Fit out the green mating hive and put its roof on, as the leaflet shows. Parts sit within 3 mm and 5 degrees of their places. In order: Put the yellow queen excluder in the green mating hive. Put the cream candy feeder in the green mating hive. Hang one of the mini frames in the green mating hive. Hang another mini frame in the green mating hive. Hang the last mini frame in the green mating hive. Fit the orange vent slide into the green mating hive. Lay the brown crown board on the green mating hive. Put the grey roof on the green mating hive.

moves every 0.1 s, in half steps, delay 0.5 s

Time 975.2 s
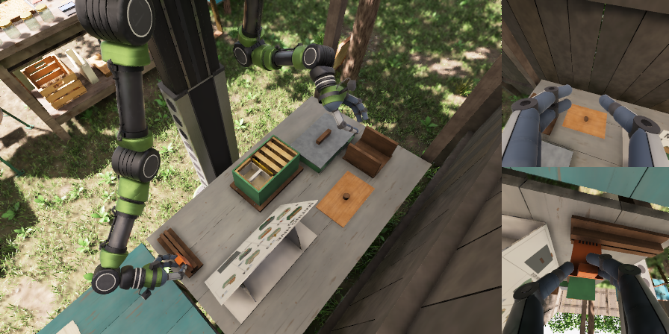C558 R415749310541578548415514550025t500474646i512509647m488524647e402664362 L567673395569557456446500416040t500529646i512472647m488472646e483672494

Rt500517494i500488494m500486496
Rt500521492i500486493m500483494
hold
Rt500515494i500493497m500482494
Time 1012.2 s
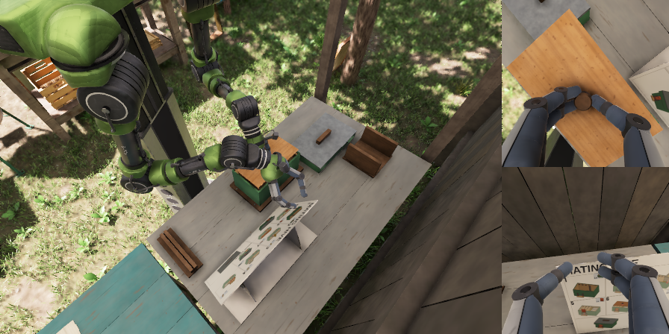C558 R516693342556557439426500432036t500473646i512526646m488526647e392692368 L495732408530595506502505400015t500515644i512485646m488482645e435691495

L501506498501500506500
L505514496502498511500
L508518496503498510500
L505520496502498507500
L501520498
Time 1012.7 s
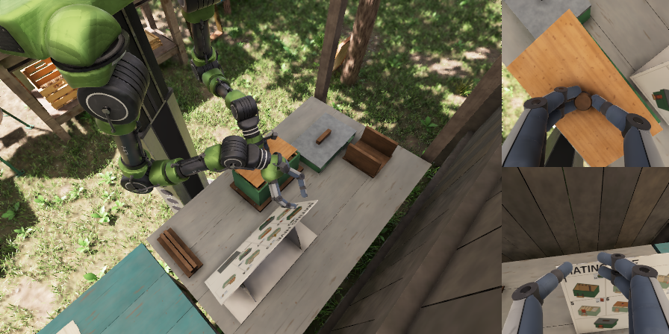C558 R516693342556557439426500432036t500473646i512526646m488526647e392692368 L494732408530595506502505400015t500515644i512485646m488482645e435691496

L499518502t500480491i500523489m500516494
L499512502
hold
hold
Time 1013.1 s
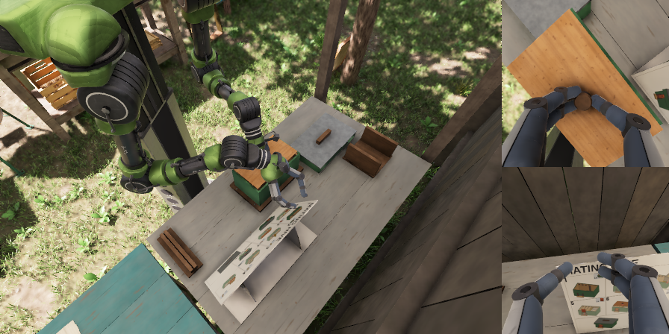C558 R516693342556557439426500432036t500473646i512526646m488526647e392692368 L495734407525597507502506400015t500515644i512485646m488482645e436692493

hold
L499502502501500498500
L499502504504500495500
L499504504
